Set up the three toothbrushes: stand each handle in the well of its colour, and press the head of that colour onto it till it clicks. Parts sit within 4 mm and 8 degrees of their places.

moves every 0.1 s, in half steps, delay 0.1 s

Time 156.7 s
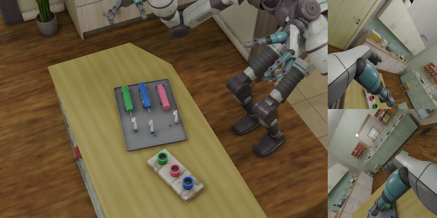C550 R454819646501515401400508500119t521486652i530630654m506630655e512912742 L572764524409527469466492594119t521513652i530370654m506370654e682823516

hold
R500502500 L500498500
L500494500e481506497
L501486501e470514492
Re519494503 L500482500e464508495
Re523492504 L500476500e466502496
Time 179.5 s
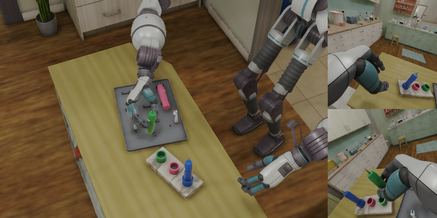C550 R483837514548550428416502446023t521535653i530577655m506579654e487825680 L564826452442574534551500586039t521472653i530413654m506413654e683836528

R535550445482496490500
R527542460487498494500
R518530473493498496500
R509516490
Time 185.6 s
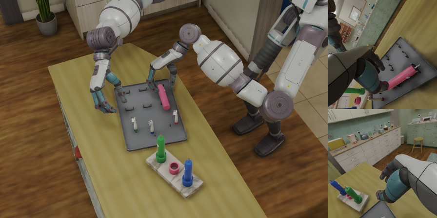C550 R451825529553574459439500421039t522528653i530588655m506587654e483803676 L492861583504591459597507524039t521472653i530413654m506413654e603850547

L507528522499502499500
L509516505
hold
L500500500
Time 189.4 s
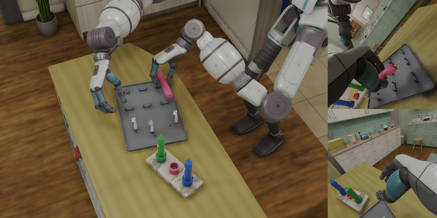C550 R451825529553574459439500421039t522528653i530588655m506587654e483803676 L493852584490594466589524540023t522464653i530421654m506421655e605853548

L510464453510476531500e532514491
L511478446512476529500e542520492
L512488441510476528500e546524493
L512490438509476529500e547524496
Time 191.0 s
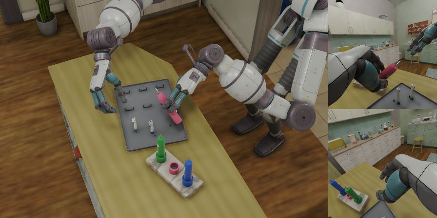C550 R451825529553574459439500421039t522528653i530588655m506587654e483803676 L500839537438572468507545589023t522464653i530421654m506421655e631871551

L509494441509474529500e503520521
L509494441510474531500e497520521
L509492441510476531500
L509494441512476529500
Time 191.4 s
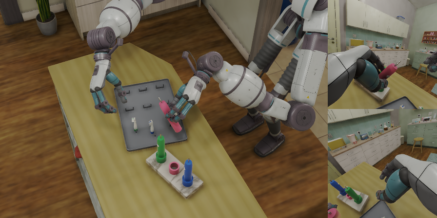C550 R451825529553574459439500421039t522528653i530588655m506587654e483803676 L501837524430561462483537591023t522464653i530421654m506421655e631876555

L508494443510476528500
L508494443509474529500e484512521
L508494443509474529500
L508494443510476531500
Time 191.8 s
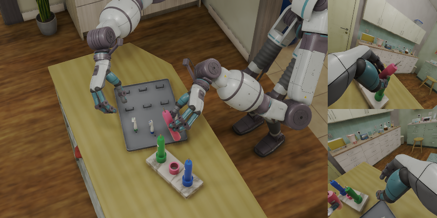C550 R451825529553574459439500421039t522528653i530588655m506587654e483803676 L503836512426549454461525589023t522464653i530421654m506421655e628878560

L508498443512476529500
L509508439510476528500e477508520
L508522437509476526500e483508517
L508540440507482519500e495510514
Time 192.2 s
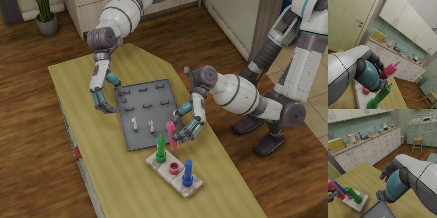C550 R451825529553574459439500421039t522528653i530588655m506587654e483803676 L504836499425538445444508582023t521464653i530421654m506421655e624880564

L505552449505488515500e504512514
L504548466503494508500
L503534479502496504500
L502514491
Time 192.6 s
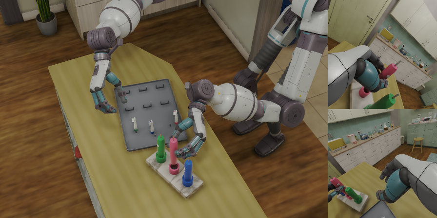C550 R451825529553574459439500421039t522528653i530588655m506587654e483803676 L505845490426533441438500578023t521464653i530421654m506421655e625882566

hold
hold
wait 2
L500502503
L502506504
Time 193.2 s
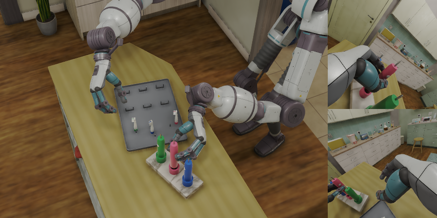C550 R451825529553574459439500421039t522528653i530588655m506587654e484803676 L506846489427533441437500578023t521464653i530421654m506421655e625883567

L502510504497500500500
L502512504
L500512503
L500510500
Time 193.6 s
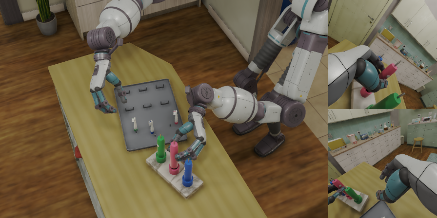C550 R451825529553574459439500421039t522528653i530588655m506587654e484803676 L506849490427532440437500578023t521464653i530421654m506421655e626884568

L500510500
L500512500
L500510500
L500510500
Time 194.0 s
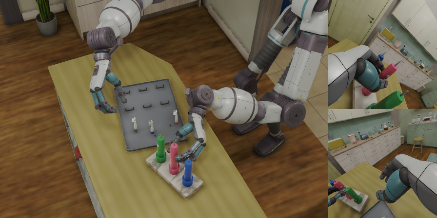C550 R451825529553574459439500421039t522528653i530588655m506587654e484803676 L506851490427532440437500578023t521464653i530421654m506421655e627885569

L500510500e505500497
L500512500
L501512499
L501512501
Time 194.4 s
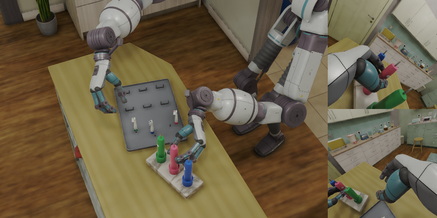C550 R451825529553574459439500421039t522528653i530588655m506587654e483803676 L506853490427532440437501578023t521464653i530421654m506421655e628885568

L501512501
L500512500
L500512500
L500510500
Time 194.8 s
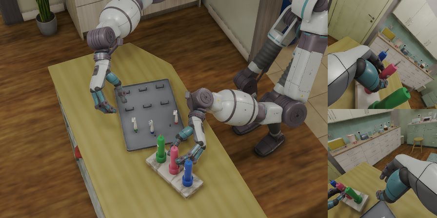C550 R451825529553574459439500421039t522528653i530588655m506587654e483803676 L506856490427532440437500578023t521464653i530421654m506421655e629886569

L500506500
hold
hold
Rt500499501i500502501
Rt499490502i498512502m500491496
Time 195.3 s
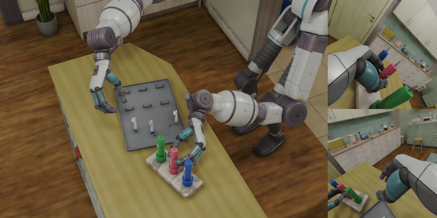C550 R451825529553574459439500421039t522528653i530588655m506587654e483803676 L506857490427532440437500578023t521464653i530421654m506421655e629886570

Rt499476502i495525502m501474474
Rt500465499i493535498m502468450
Rt501471498i493526497m503478451
Rt501480497i496517496
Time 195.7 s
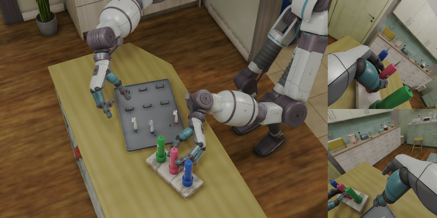C550 R451825529553574459439500421073t521495654i523623655m508554608e483803676 L506857490427532440437500578023t521464653i530421654m506421655e629886570

Rm501500486
hold
Rm500501496
hold
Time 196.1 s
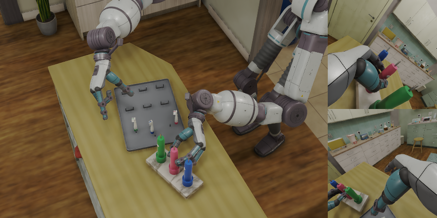C550 R451825529553574459439500421085t522486652i522630653m509554593e483803676 L506857490427532440437500578023t521464653i530421654m506421655e629886570

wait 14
Lt502487497i499509497m501506498
hold
hold
hold
hold
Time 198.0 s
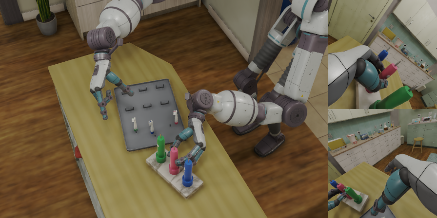C550 R451825529553574459439500421085t522486652i522630653m509554593e484803676 L506857490427532440437500578023t522465653i529422654m506421655e629886570

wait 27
R506506505501504501500t500508501i500490502 Lt500493499i500504499m500503499
R514516515501510501500t500511501i500486502 L501500501t501500500i500501500m500501500
R527532530501518501500t500513501i500485501 Lt500501500i500499500m500499500
R537544543500524500500t500512500i500489500e471502590 Li500499500
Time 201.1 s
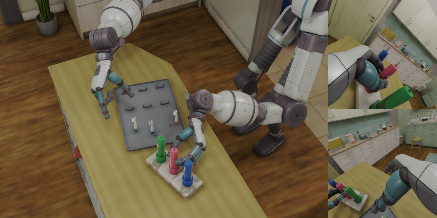C550 R452827531551575457435500424070t522495653i522618655m509554593e481804683 L506857490427532440437500578025t522466653i529421654m506421655e629886570

R548556551501530501500t499511500i499490500e473496597 L500498503t500500499i500499500m500498500
R554562556503534500500t499511500i499490500e478496591 Lt500501500i500499500m500498500
R562568557503536500500t500511500i500489500 L510496506t500505500i500495500m500494500
R562570560503538500500t500511500i500489500 L519492512t500505500i500493500m500493500
